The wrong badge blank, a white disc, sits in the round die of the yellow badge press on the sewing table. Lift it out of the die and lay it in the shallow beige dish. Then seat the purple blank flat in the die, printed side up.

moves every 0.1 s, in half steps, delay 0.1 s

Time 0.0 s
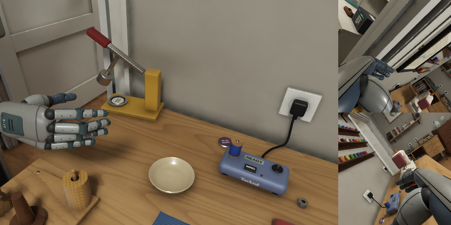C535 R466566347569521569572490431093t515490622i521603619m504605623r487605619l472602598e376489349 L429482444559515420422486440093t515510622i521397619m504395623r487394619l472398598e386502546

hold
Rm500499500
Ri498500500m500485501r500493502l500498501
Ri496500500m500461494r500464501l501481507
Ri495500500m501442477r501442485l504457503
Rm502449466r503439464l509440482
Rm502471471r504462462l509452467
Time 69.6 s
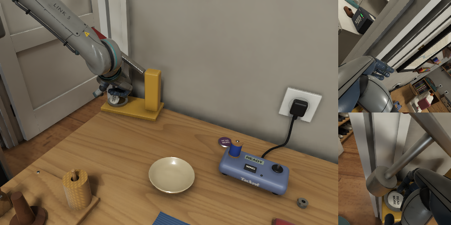C535 R459607426456588519566517573027t516516607i516579606m507537587r492531579l482532571e401506392 L429482444559515420422486440093t515510622i521397619m504395623r487394619l472398598e386502546

R501502498t500504499i500496499
R502502501t500505498
R504502502i501496499
R504502502t501504498i501496500
Rt501504500i501495499m500499499r500500498l501500499
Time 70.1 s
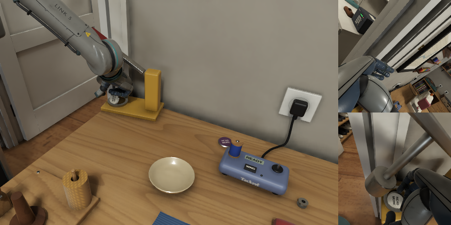C535 R459607426456588519566517573020t516521605i517575605m507537587r492531579l482532571e401507393 L429482444559515420422486440093t515510622i521397619m504395623r487394619l472398598e386502546

Rt501509498i501489497m500498496r500499496l501500497
Rt501512497i502486495m500498496l502499496
Rt500498499i500502501m500501501r499500501l500501501
Ri499507503
Rl500501502
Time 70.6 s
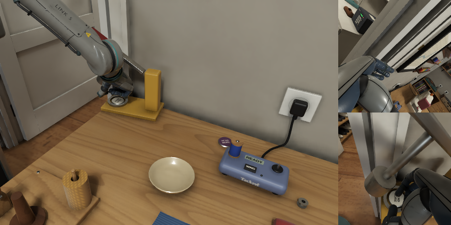C535 R459607426456588519566517573012t517526604i518570604m507536586r491531578l482532569e401507393 L429482444559515420422486440093t515510622i521397619m504395623r487394619l472398598e386502546

Rt500497501i499503501l500500502
R501502503t499492503i499508501l500500501
R505508509504500496500i499508501
R509516513509500491500i499506501
R509526513512500488500
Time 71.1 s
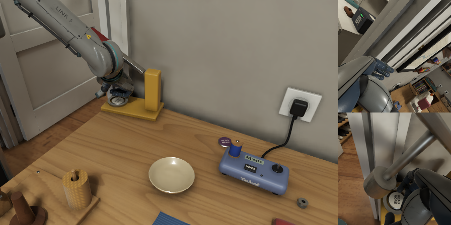C535 R460609428459589522566513574027t516516607i516580606m507537587r491531579l481532570e402509392 L429482444559515420422486440093t515510622i521397619m504395623r487394619l472398598e385502546

R509530513512500488500
R509524509508500493500
R506516505504500496500
R503512504
R500510500
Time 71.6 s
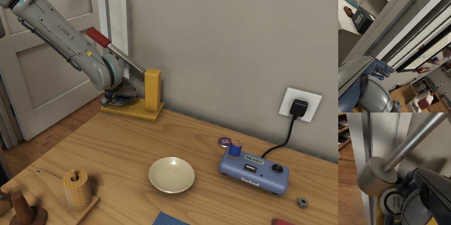C535 R463615430464589528567504575027t516516607i516580607m507537587r491531579l481532570e404514388 L429482444559515420422486440093t515510622i521397619m504395623r487394619l472398598e386502546

R498510499
R498508499
R499506497
R497504496
R496504496i499502501
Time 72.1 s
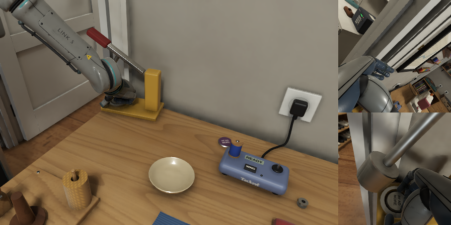C535 R462617430465589528567503574027t516516607i516579606m507537587r491531579l481532570e404515388 L429482444559515420422486440093t515510622i521397619m504395623r487394619l472398598e386502546

R496502496
R496500496
R496498496
R499496497
R502494501
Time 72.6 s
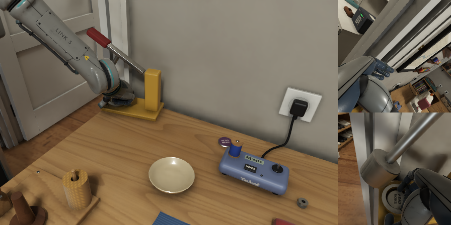C535 R461616429464589528567503574028t516516607i516581607m507537587r491531579l481532570e404514387 L429482444559515420422486440093t515510622i521397619m504395623r487394619l472398598e386502546

R504494504
R504498506
R504502506i500499499
R503506504
R500508500
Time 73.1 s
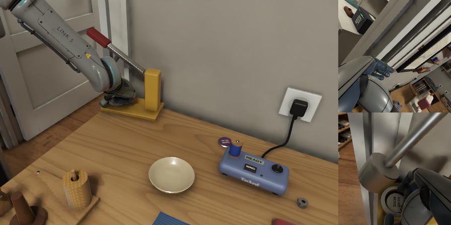C535 R462616430464589528567504575027t516516607i516580606m507537587r491531579l482532570e404514388 L429482444559515420422486440093t515510622i521397619m504395623r487394619l472398598e385502546

R498508499e503506490
R497508496i500501501
R497508496
hold
R496504498i499502501
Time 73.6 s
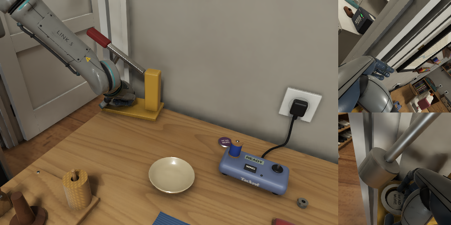C535 R462617429465589528567503574027t516516607i516579606m507537587r491531579l482532570e405515386 L429482444559515420422486440093t515510622i521397619m504395623r487394619l472398598e386502546

R495504497
hold
R497504496
hold
hold
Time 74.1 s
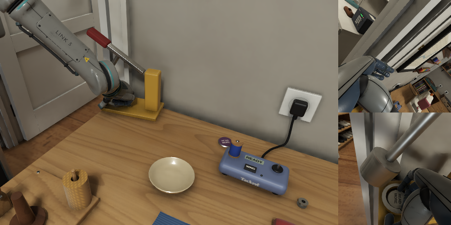C535 R461617429465589528567503574028t516516607i516582607m507537587r491531579l482532570e404515386 L429482444559515420422486440093t515510622i521397619m504395623r487394619l472398598e386502546

R499502497499500502500i500499501
R499500497
R498496499496500504500i500498501
R498494499493500505500
R500492500493500505500i500497500
R500492500493500505500i500497499
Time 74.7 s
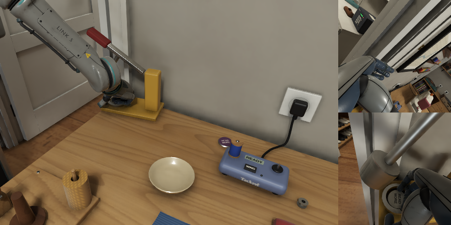C535 R461616429462589525567508574029t516516607i516582608m507537587r491531579l482532570e404513389 L429482444559515420422486440093t515510622i521397619m504395623r487394619l472398598e386502546

R500492500493500505500i500496499
R500492500495500506500
R499492497496500504500i500496499
R499494497
R497494496i500495498
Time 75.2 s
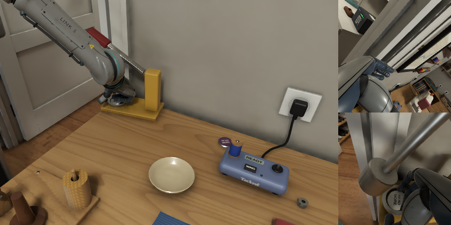C535 R461614429458588521566514574028t516516607i516581607m507537587r491531579l481532570e403512392 L429482444559515420422486440093t515510622i521397619m504395623r487394619l472398598e386502546

R497494496
R497492496
R497494496
R498494495502500501500
R496496494503500499500i500496500
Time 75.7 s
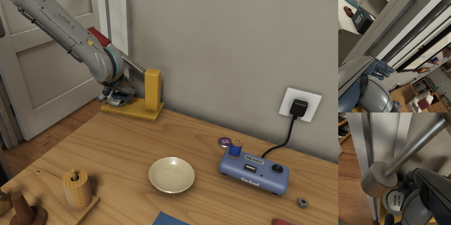C535 R460611428458588521566514574028t516516607i516580606m507537587r491531579l482532570e403511392 L429482444559515420422486440093t515510622i521397619m504395623r487394619l472398598e386502546

R496496494504500496500
R496498496508500493500
R496498496508500493500
R496498494508500493500
R495498493509500491500
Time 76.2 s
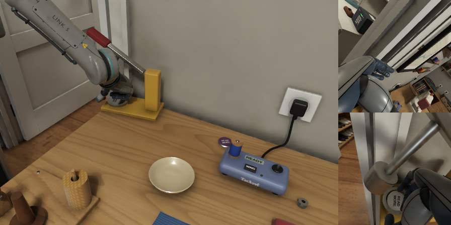C535 R460610427463589527567505574027t516516607i516580606m507537587r491531579l481532570e402509387 L429482444559515420422486440093t515510622i521397619m504395623r487394619l472398598e386502546

R495498493511500492500
R495500493511500492500
R496502496511500492500
R496502496511500492500e497504461
R496502496509500491500
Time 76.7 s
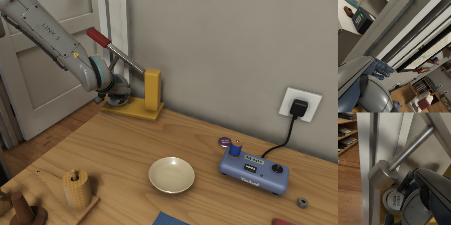C535 R459610426471589535566492574027t516516607i516579606m507537587r491531579l482532570e402509378 L429482444559515420422486440093t515510622i521397619m504395623r487394619l472398598e386502546

R495502493509500491500i500498500
R496502494508500493500
R497502496
hold
Ri500498500
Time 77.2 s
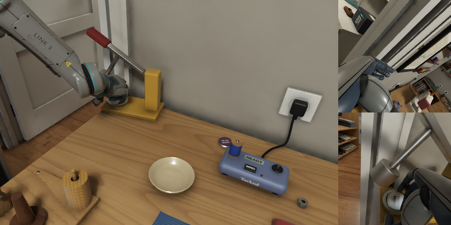C535 R459610426475588540566485574027t516516607i516580607m507537587r491531579l481532570e401509373 L429482444559515420422486440093t515510622i521397619m504395623r487394619l472398598e386502546

hold
R498502499503500499500
R497504496506500496500
R496504496511500492500
R495504493512500490500i500498500
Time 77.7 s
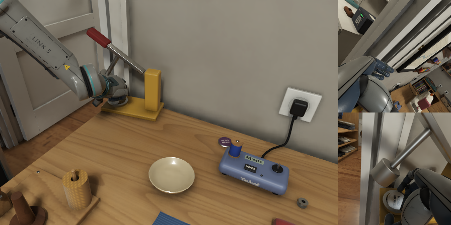C535 R458610425478587544565480573028t516516607i516580607m507537587r491531579l482532570e401511369 L429482444559515420422486440093t515510622i521397619m504395623r487394619l472398598e386502546

R495504493512500488500
R494504495512500488500
R494504495512500490500
R494504495512500490500i500497499
R496504496512500490500
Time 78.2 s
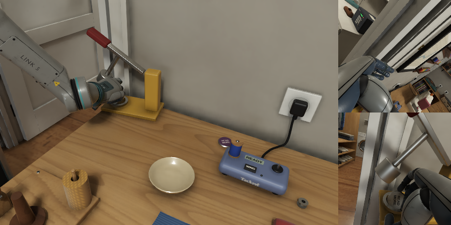C535 R457610424487584553562465570028t516516607i516581607m507537587r491531579l482532570e399515360 L429482444559515420422486440093t515510622i521397619m504395623r487394619l472398598e386502546

R496506494511500492500
R498504495507500495500i500497500
R497504496507500495500
R497504496507500495500e495518479
hold
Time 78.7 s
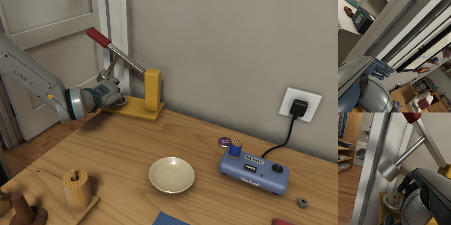C535 R457610423493580560559455567027t516516607i516579606m507537587r491531579l482532570e398520354 L429482444559515420422486440093t515510622i521397619m504395623r487394619l472398598e386502546

R500504500
hold
hold
Ri500499500
hold
hold
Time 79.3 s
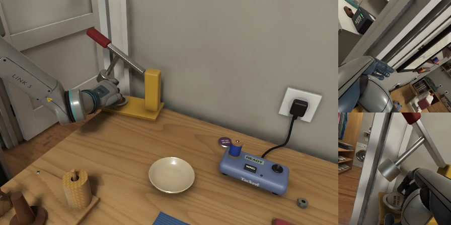C535 R457610423493579560559455567027t516516607i516580606m507537587r491531579l482532570e398521354 L429482444559515420422486440093t515510622i521397619m504395623r487394619l472398598e386502546

R498502499i499499500
hold
hold
R499502497
hold
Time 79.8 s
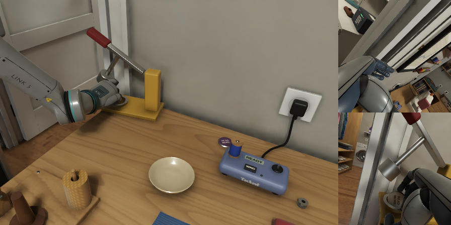C535 R456610423493579560559455567027t516516607i516580606m507537587r491531579l482532570e398520354 L429482444559515420422486440093t515510622i521397619m504395623r487394619l472398598e386502546

R500500500
hold
hold
R500500500
hold
R500498500
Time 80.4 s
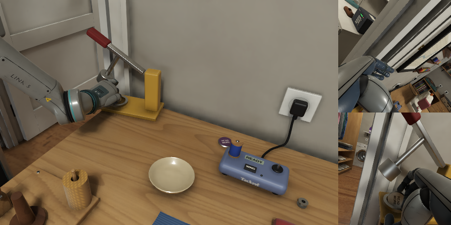C535 R456610423493580560559455567027t516516607i516579606m507537587r491531579l481532570e398520354 L429482444559515420422486440093t515510622i521397619m504395623r487394619l472398598e386502546

Ri499500500
hold
R500498500i500501500
hold
R500496500
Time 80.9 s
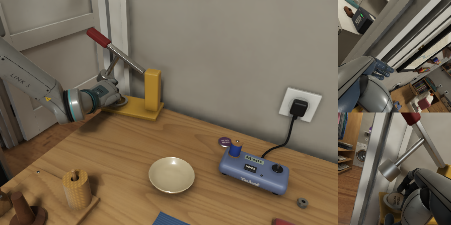C535 R456610423493580560559455567027t516516607i516580607m507537587r491531579l482532570e398520354 L429482444559515420422486440093t515510622i521397619m504395623r487394619l472398598e386502546

R500496500
R500496500
hold
hold
R510494507491502509500t500504499i500497499
